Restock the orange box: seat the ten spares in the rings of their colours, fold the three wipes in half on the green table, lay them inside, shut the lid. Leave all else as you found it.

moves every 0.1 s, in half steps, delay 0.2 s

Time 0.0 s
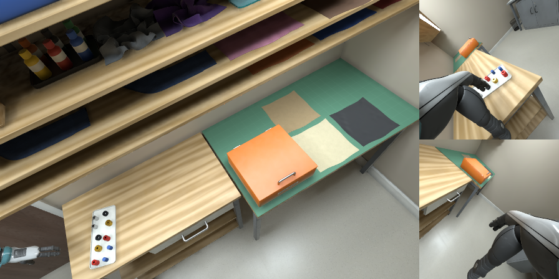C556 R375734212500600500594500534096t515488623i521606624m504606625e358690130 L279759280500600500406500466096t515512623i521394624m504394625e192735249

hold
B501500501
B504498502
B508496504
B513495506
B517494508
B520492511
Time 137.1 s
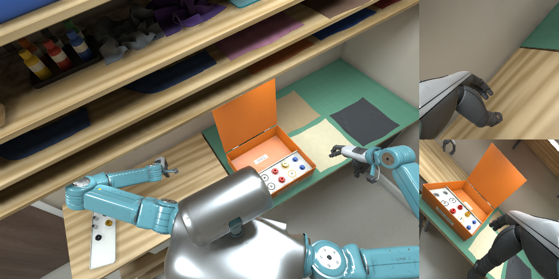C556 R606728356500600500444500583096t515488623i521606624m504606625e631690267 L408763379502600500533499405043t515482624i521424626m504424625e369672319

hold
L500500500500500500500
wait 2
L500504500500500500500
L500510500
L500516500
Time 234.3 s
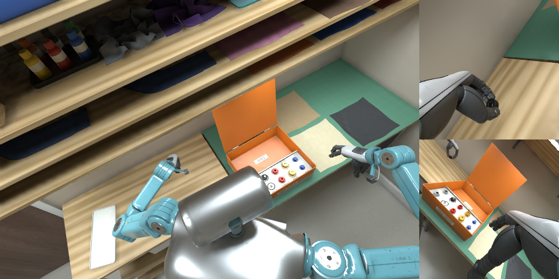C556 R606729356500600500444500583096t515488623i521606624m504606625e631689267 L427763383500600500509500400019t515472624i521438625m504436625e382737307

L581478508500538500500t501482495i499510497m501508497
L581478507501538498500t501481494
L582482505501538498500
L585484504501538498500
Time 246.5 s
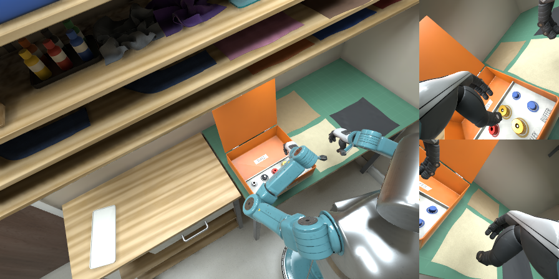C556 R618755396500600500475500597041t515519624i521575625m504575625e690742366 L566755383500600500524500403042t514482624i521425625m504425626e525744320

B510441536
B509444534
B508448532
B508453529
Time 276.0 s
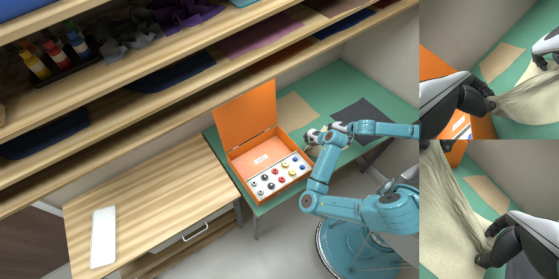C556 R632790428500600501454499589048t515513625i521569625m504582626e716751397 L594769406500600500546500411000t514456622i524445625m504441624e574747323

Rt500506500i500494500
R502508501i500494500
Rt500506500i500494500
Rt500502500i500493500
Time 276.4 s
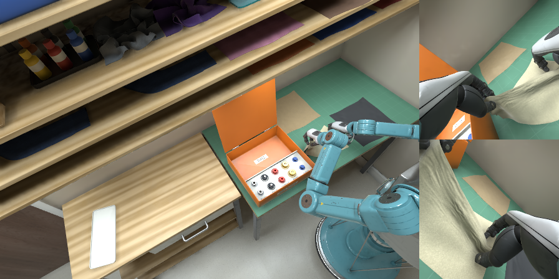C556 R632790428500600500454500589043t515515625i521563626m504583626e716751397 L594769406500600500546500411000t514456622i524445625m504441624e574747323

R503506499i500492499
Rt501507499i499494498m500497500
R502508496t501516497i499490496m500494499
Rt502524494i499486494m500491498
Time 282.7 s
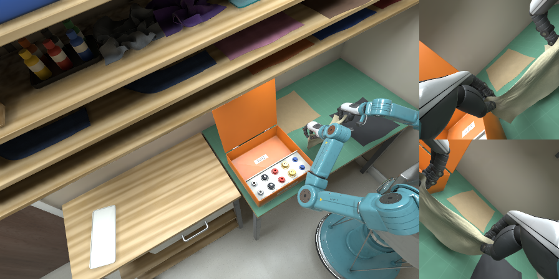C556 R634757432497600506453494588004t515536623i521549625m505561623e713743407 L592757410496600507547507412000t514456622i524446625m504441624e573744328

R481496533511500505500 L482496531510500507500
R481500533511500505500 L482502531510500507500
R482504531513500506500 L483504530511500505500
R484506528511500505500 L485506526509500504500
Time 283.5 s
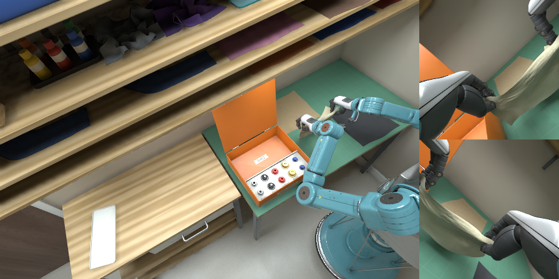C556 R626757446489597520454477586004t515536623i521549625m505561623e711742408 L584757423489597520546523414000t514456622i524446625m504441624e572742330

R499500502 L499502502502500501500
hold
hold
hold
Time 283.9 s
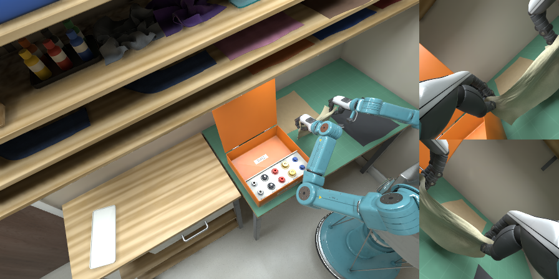C556 R626757446489597521454476586004t515536623i521549625m505561623e711742408 L584757424488597521546524414000t514456622i524446625m504441624e572742330

hold
L500500500
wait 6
R501510498504500502500 L501508498502500501500
R502520496505500503500 L502520496505500503500
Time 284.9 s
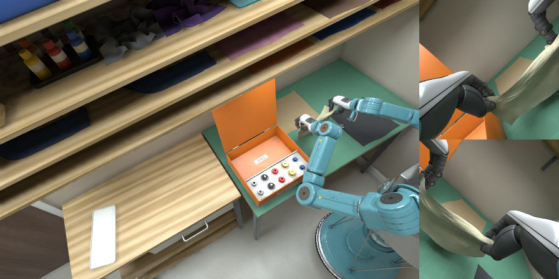C556 R626757446489597521454476586004t515536623i521549625m505561623e711742408 L584757424488597521546524414000t514456622i524446625m504441624e572742330

R504530493509498504500 L505532494509500504500
R505538489511498505500e528516483 L507538490511500505500
R509542487512500508500e532518480 L509542487513500506500
R510540485513500509500m500499500 L508540484514500507500
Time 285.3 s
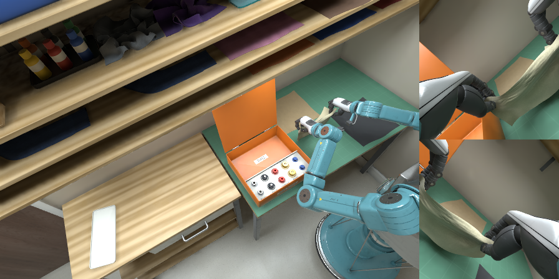C556 R626762445487596525454471584004t515536623i521549625m505561623e715745405 L584762423486596525545529416000t514456622i524446625m504441624e573745325

R511540481516500508500 L510540480514500507500
R513538478516500508500 L511538477514500507500
R515536474514500507500t503520493 L515536474514500507500e507518459
R516534472514500507500 L516532472514500507500
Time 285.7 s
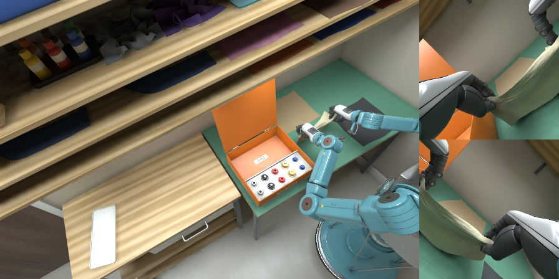C556 R628770442481592535457460581003t515536623i521549625m505561623e721749399 L586770420481592535543539419000t514456622i524446625m504441624e575750316

R516532472514500507500m500499500 L516532472514500507500
R517532470513500509500t503520492m500498500 L517532470514500507500
R517530470513500509500 L517530470513500509500
R517530470514500507500 L517530470513500509500
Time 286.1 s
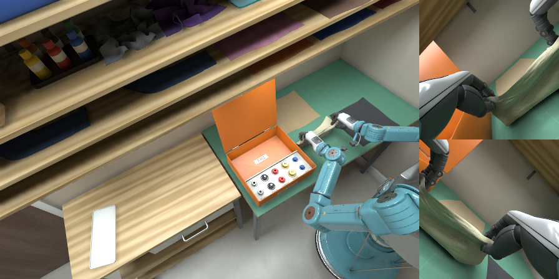C556 R631777437476586544459450576003t515537623i521549625m505561623e727753392 L589777414477587544541550424000t514456622i524446625m504441624e577754308

R518528469513500506500 L518528469513500506500
R519526467513500506500e524508474 L519526467513500506500
R519522465513500506500e522506477 L521522466513500506500
R519520465511500505500 L522520464511500505500
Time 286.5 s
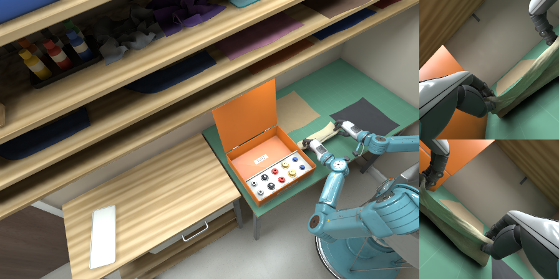C556 R635783431472580552462441571003t515537623i521549625m505560624e732756385 L593782408472581552538559429000t514456622i524446625m504441624e581757299

R520516463509500504500 L520518463509500504500e510502471
R522514464507500504500 L519516465507500504500e506500474
R520512468507500504500 L518512469507500504500
R516510472505500503500 L515508474505500504500
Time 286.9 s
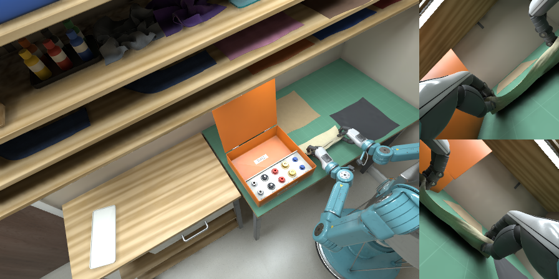C556 R638786424469576558464434566003t515537623i521549625m505560624e735756382 L597786402470576558536565433000t514456622i524446625m504441624e583758294

R512506479504500502500 L512506479503500504500
R507504486504500502500 L508504484504498502500
R504504493
R502502496
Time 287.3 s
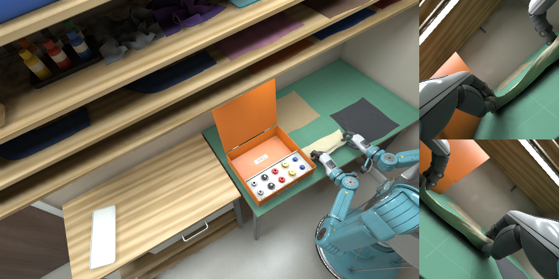C556 R642788418467572561465431563003t515537623i521549625m505560624e739757377 L600788396468572561534569436000t514456622i524446625m504441624e585758289

hold
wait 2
R500498500t503517493i498485493m500499499 L501498498t503487494i497513495m501503499
R500496500t502506497i499498498m500503500 L501496498t502500499i498502498m501498500
R500496500t501493500i500515501m499507501 L501496498500502500500t501514502i498490500m500493501
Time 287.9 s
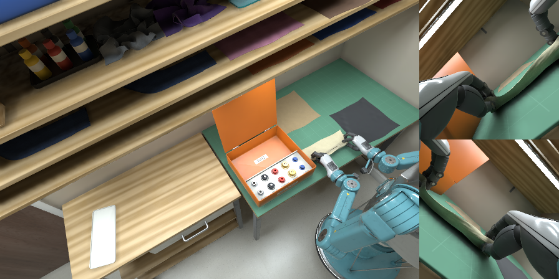C556 R642788417467572561466430563003t515537623i521549625m505560623e739757377 L600788395467572561534569437000t514456622i524446625m504441624e585758289

R500496500499502502500t501488501i500518501m499508502 L501496498t501519502i498486500m500491501
R501496498t500486502i500519500m499506502 L501496498t501518502i499486500m500492501
R501494498t500492501i500509499m500503501 L501496498t500509501i499493501m500496501
L501496498
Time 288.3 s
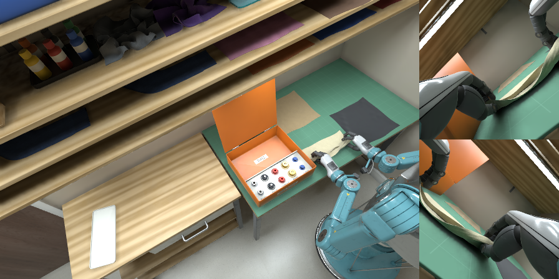C556 R642787417467572561466430563016t515532623i521560626m504566624e739757377 L601787395468572562534569437015t515467623i522438625m504435625e585758289

R501496498 L501496498
Rt500501500 Li500501500
Ri500499500 L500498500
hold
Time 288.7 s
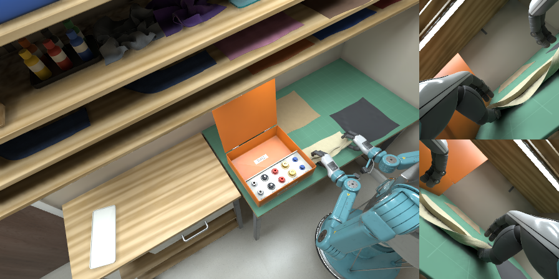C556 R642786417467572561467430563030t515524624i521569625m504569625e739757377 L601786394468572562534569437030t515476624i521431626m504431625e584758288

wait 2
R506500492499500497500t500494500i500506500m500506500 L504500491498500499500t500505500i500495500m500495500
R512498479497500496500t500488500i500512500m500511500 L512498479496500498500t500510500i500489500m500490500
R519492467493500496500t500484500i500516500m500515500 L519492467493500496500t500515500i500484500m500485500
R521482461487500494500 L523484462489498495500t500512500
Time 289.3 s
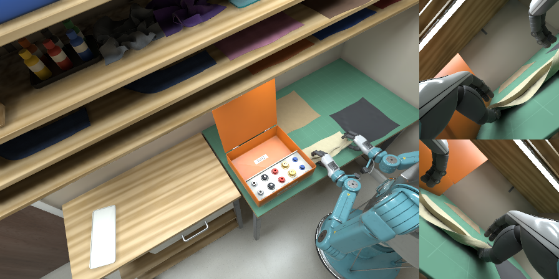C556 R643786416468572561466431564035t515522624i521572625m504573625e740757376 L601786393468573561534569436035t515478625i521429626m504428626e585758287

R519468469483500489500t500492500e516494499 L518468469482498491500e497498487
R511454481478500487500t500497500e505496509 L511454481477500489500
R502446496474500485500e489500517 L502446496475500488500
R496444509473500487500e473502523 L496444509473500487500
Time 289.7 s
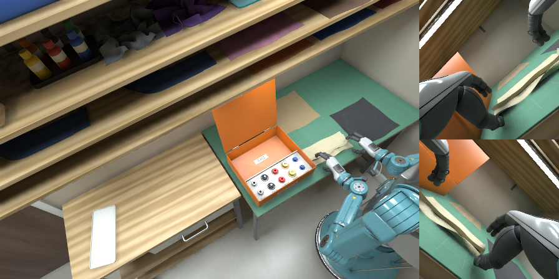C556 R647783409471578555463438569061t515509624i521585625m504585625e744756374 L605783386470578555538562431061t515491625i521415626m504415626e585757284

R491444518473500487500e461504530 L491444518473500487500
R487446522476500486500e447502534 L487446522476500486500
R482448527476500486500e436500540 L484450528476500486500
R481452531474500485500 L482452531474500485500
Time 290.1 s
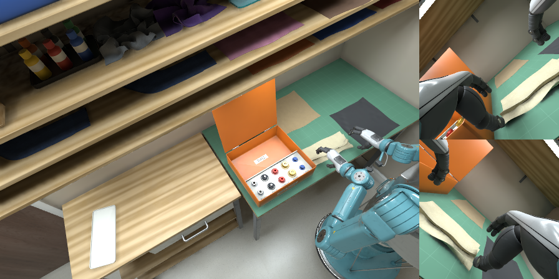C556 R647770410480591537457458580063t515508624i521586625m504585625e736757381 L605770387480591537543542420062t515492625i521415626m504415626e584758294

R481458535475500488500 L482458536473500487500
R479462539477500489500 L479462539477500489500
R480470537479500488500 L480468537480500490500
R480476532483500489500 L481476533485500490500
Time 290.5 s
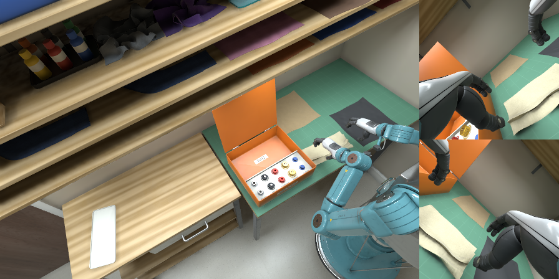C556 R644762415489597522454476585063t515508624i521586625m504585625e725756387 L602762393488597522546525415062t515492625i521414626m504415626e584757307

R485484526487500494500 L485484526488500492500
R489490517493500496500 L489490517491500496500
R496494509496500498500 L496494509
R498498504 L498498504
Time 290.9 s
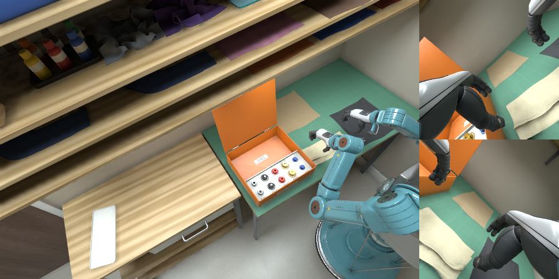C556 R640757422496600508453491588063t515508624i521586625m504586625e713752394 L598756399495600509547510412062t515492625i521414626m504415626e584753322

hold
hold
hold
R500502500
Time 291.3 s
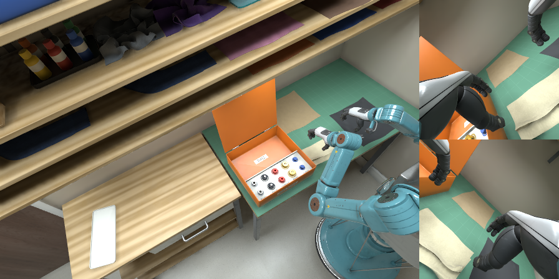C556 R639756423497600507453492588063t515508624i521586625m504586625e712752395 L597756400496600508547509412062t515492625i521414626m504415626e584753322

Re507492499 L500502500e498492495
Re514484494 Le500484487
Re517476488 Le502476479
Re520472483 L500502500e503472475
Re520468481 Le503468475
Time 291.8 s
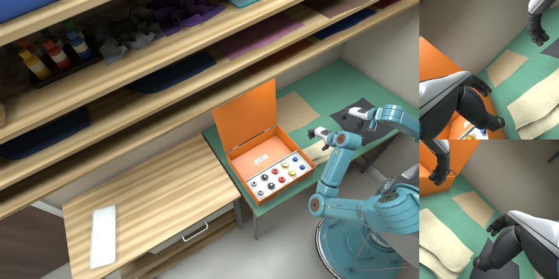C556 R639756423497600507453492588063t515508624i521586625m504586625e714749394 L597756400495600508547509412062t515492625i521414626m504415626e584750320

Re520468483 L500502500e505468476
Re517468484 Le504468478
Re516472486 L500500500e504472482
R502500501e512476490 L500498500e503476486
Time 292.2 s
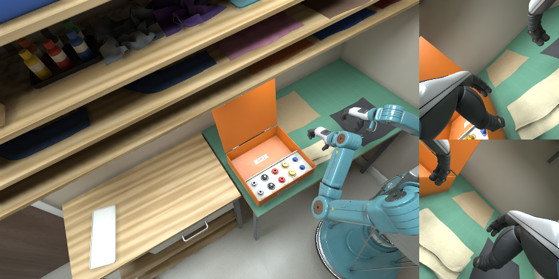C556 R639756423497600507453492588063t515508624i521586625m504586625e717744391 L597756400495600507547509412062t515492625i521414626m504415626e585745316

R500498500e508484493 Le503484490
hold
hold
R500500500
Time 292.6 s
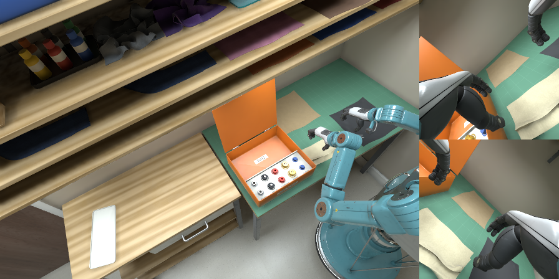C556 R639756423497600507453492588063t515508624i521586625m504586625e720739389 L597756400495600508547509412062t515492625i521414626m504415626e585740313

hold
hold
B503499500
B513496500
B527492500
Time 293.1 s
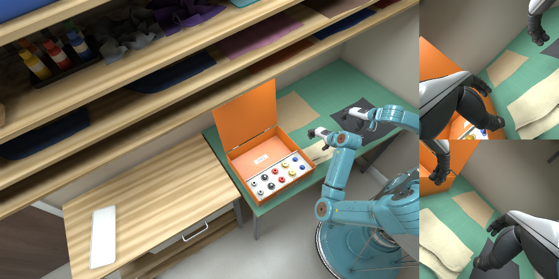C556 R639756423497600507453492588063t515508624i521586625m504586625e720739389 L597756400495600508547509412062t515492625i521414626m504415626e585740313

B541487499
B549484499
B552484499
B550485499
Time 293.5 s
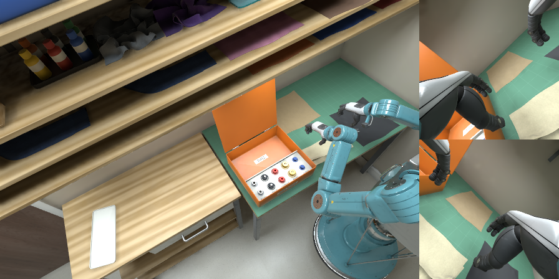C556 R637756436497600508453492588063t515508624i521586625m504586625e716739405 L595756414496600508547509412062t515492625i521414626m504415626e582740330

B542487499
B530491500
B515495500
hold
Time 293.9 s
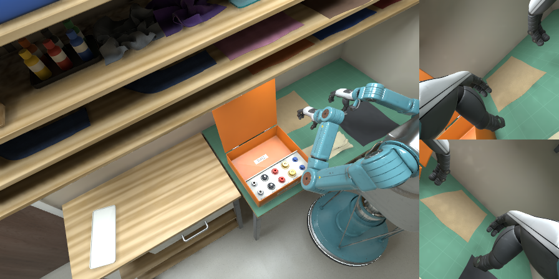C556 R632756458497600507453492588063t515508624i521586625m504586625e712739425 L590756436496600507547509412062t515492625i521414626m504415626e578740349

hold
hold
hold
hold
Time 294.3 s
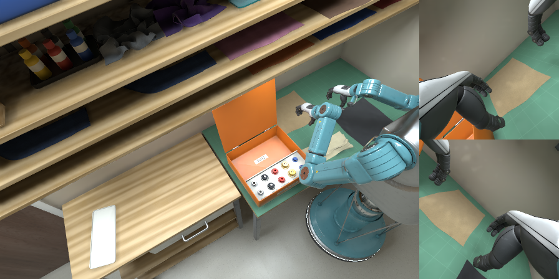C556 R632756459497600507453492588063t515508624i521586625m504586625e712739425 L590756437496600508547509412062t515492625i521414626m504415626e578740350

hold
R499500502 L499500502m500499500
R492502512t500496500i500504500m500504500 L490502511t500504500i500496500m500496500
R481504524498500499500 L480504523498500499500m500496500
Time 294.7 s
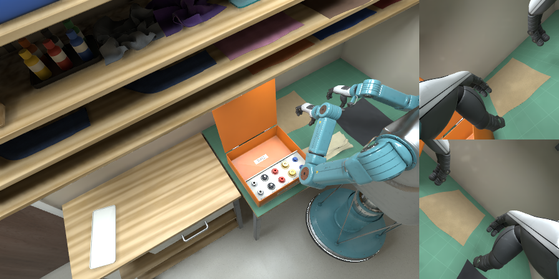C556 R632756460497600507453492588063t515508624i521586625m504586625e712739425 L590756437496600508547509412062t515492625i521414626m504415626e578740350

R470510539 L468510538
R460516549498500499500 L458516549496500498500
R458520553496502498500 L454520553496500498500
R458524553 L454522553497500496500
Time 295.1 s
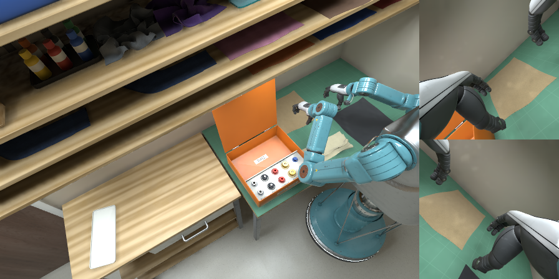C556 R628758466497600506453493588070t515504624i521589625m504589625e707737428 L585758443496600506547508412069t515495625i521411626m504411625e576738355

R457526550497500501500e466472532 L455526551497502496500
R457530550497500501500e469468536 L456530550
R460534549496500498500e463472526 L457534548498500499500
R460538545496500498500 L458538544498500499500
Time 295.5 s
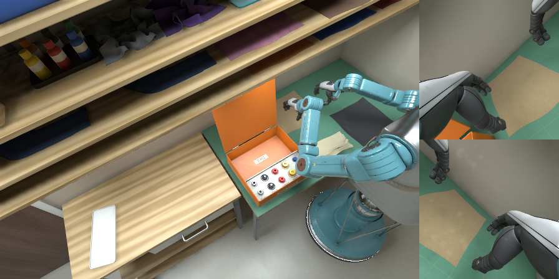C556 R620762475498600504453496588070t515504624i521589625m504589625e700734432 L577762453498600504546504412069t515495625i521411626m504411625e575735360

R462542541 L459542542498500499500
R465546539498502499500 L463546540498500499500
R471544532 L468544533498500499500
R474538525 L474538525498502499500
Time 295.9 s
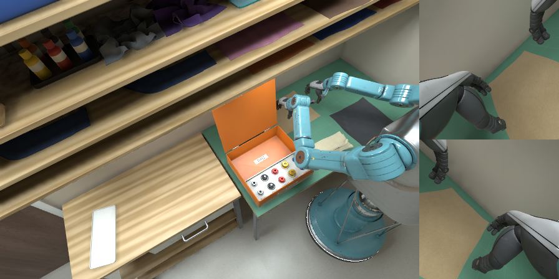C556 R610771486500600501454499589070t515504624i521589625m504589625e688727436 L567771463499600501546502411070t515495625i521411626m504411625e575729369

R482530518500500500500 L482530518
R488522512 L488522512
R494512508 L494512508
hold
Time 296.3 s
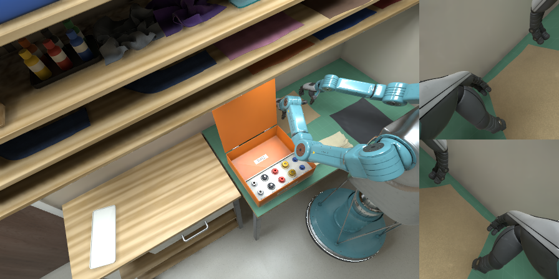C556 R606779491501600500454500589070t515504624i521589625m504589625e681723436 L562779468500600500546500411070t515495625i521411626m504411625e576726374

R500500500 L500500500
hold
hold
hold
R500508500 L500506500
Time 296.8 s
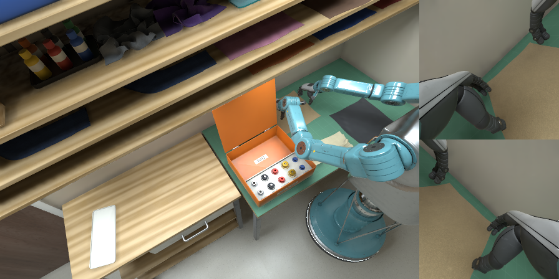C556 R605780491500600500454500589070t515504624i521589625m504589625e681723435 L561780469500600500546500411070t515495625i521411626m504411625e576726374

R500516500 L500516500
R498524499 L500526500
R498530499 L500530500
R498530499 L499530502
R500526500 L499526502
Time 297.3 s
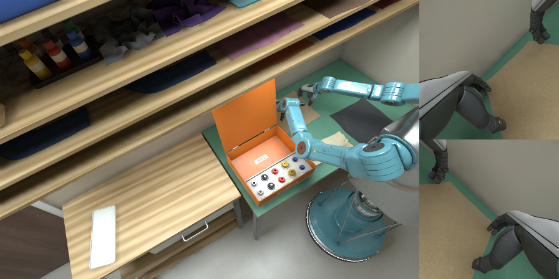C556 R605784491500600500454500589070t515504624i521589625m504589625e679723434 L561784469500600500546500411070t515495625i521411626m504411625e578726375

R500518500499500502500 L500518500
R500512500e496492505 L500512500
R500508500e497492505 L500508500
Re498496504
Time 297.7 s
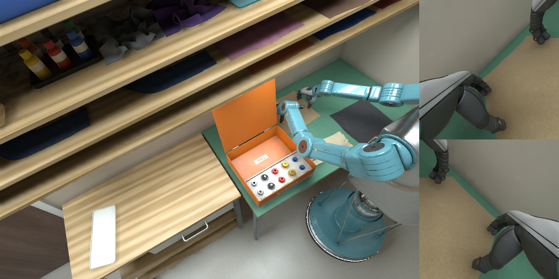C556 R605788491500600500454500589070t515504624i521589625m504589625e678723434 L561788469500600500545500411070t515495625i521411626m504411625e579726376

R500500500 L500500500498500499500
hold
hold
R500502500 L500502500
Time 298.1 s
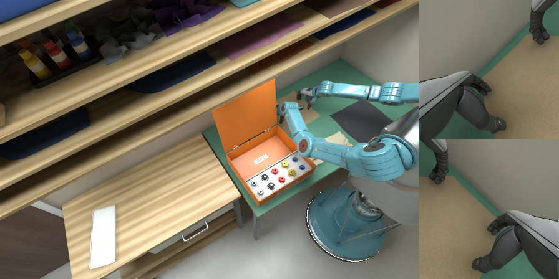C556 R605789491499600500454500589070t515504624i521589625m504589625e678722434 L561789469500600500545500411070t515495625i521411626m504411625e579725377

R500506500 L500504500
R498508499 L500508500
R500508500 L500508500
R500508500 L500508500
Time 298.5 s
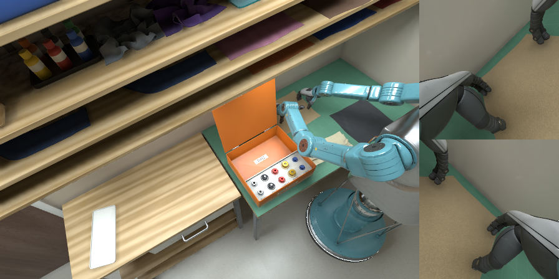C556 R605790491499600500454500589070t515504624i521589625m504589625e677722434 L561789469500600499545499411070t515495625i521411626m504411625e579725377

R500508500 L500508500
R500510500 L500508500m500499500
L500510500
R503510499m501502500
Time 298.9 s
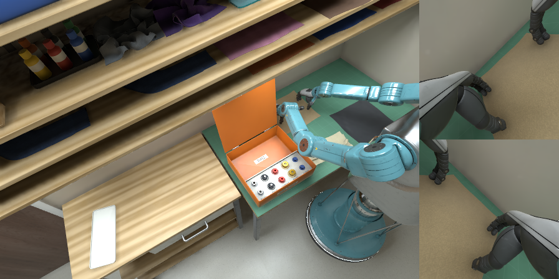C556 R605791491499600500454499589070t515504624i521589625m504589625e676721434 L561790469500600500546500411069t515495625i521411626m504412625e580725377

Lm500497501
hold
Rm501502501 Lm501497501
Li501499499m501496501
Lt501500500
Rt500501500
Rt500504500i500496500m500498500 Lt500498500i500504500m500501501
Rt500506500i500493500m500495500 Lt500496500i500507501m500505501
Li500507501
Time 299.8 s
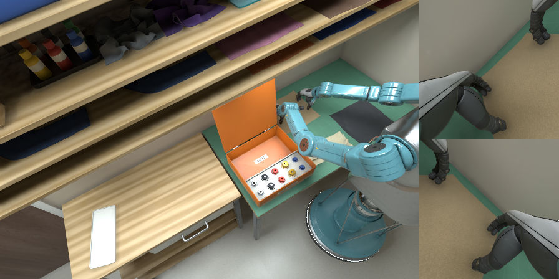C556 R605791491499600500454499589070t515504624i521589625m504589625e676721434 L561791469500600500546501411070t515496625i522410625m504412625e580725377

Rt500502500i500494500 Lt500496500i500506500m500505500
Ri500494500 Lt500496500i500505500m500505500
Rm500495500 Lt500495500i500505500m500501500
Ri500495500m500500501 L502512496i500505500
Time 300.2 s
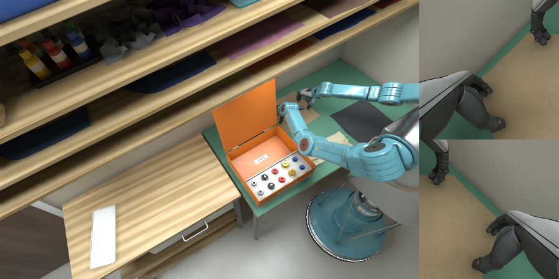C556 R605791491499600500454499589066t515504624i521582625m504588625e676721434 L561790470499600501546501411062t515493624i522418626m504414625e580725378

Ri500495500 Lt500495500i500505500
R501512498
Ri500496500 Lt500495500i500505500m501500500
Ri500496500m501500500 Lt500495500i500501500
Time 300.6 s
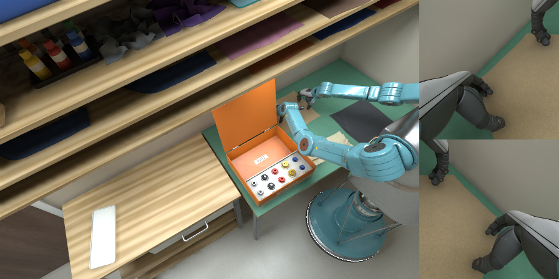C556 R604791491499600501454499589062t515504624i521575625m504588625e676721434 L561790470500600501546501411059t515491624i521421626m504414625e580725378

R504510497i500496500
Ri500496500 Lt500495500
Ri500496500
L500512496498500499500i500501500
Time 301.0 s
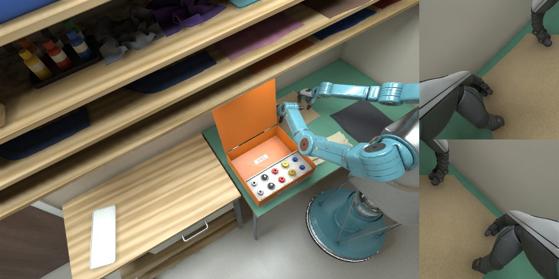C556 R604791491499600501454499589060t515504624i521570625m504588625e676721434 L561790470500600501546501411057t515490624i521421626m504414625e580725378

Ri500495500
L500510496t501500500
R504512497t500506500i500498499m500499500 Lt501496500i500504499m500502500
Rt501511500i500495499m500497500 Lt501492499i500506499m500503500
Rt501513500i500493498m500496500 Lt501489499i500507499m500504500
Ri500494499 L501512498i500505500m500505500
Rt501512500i500496499m500494500 Lt500492500i500505500m500507500
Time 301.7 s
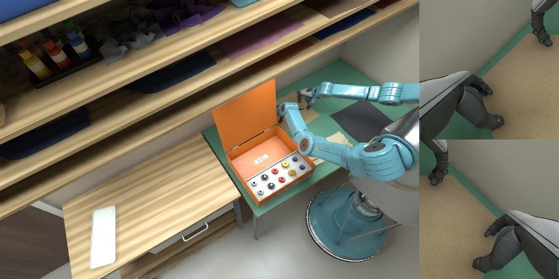C556 R604791491499600501454499589057t515506624i521568625m504588625e676721434 L561790469500600500546500411055t515488624i521424625m504413625e580725377

R503510499t501511500m500494500 Lt500492500m500507500
Rt501511500i500498500m500494500 Lt501492499i500503499m500507499
Rt501510499i500498500m500494500 Lt501491499i500503500m500507500
Rt501510499i500497500 L499510497t501491499i500503500m500506500
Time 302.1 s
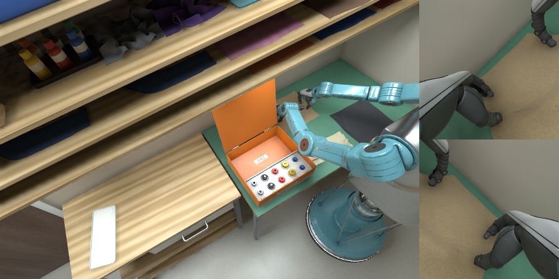C556 R604791491499600500454500589046t515512624i521561624m504585625e676721434 L561790469500600500546500411043t515482624i521430625m504416625e580725378

Rt501510499i500497500m500494500 Lt501491499
Rt501509499i500497500m500494500 Lt500493499i500503500m500506500
Rt500509499i500497500m500494500 Lt500494499i500504499m500506500
Rt500508499i500497499m500494499
